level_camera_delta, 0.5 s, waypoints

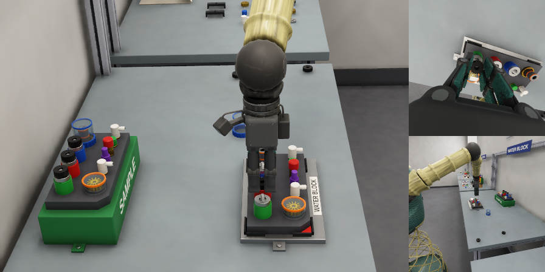R 69 709 1003, 0 100 -1, 7 1 100, 24. Camera 1684, -3 52 85, 100 5 0

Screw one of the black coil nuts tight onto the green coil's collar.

R500506500500500500495
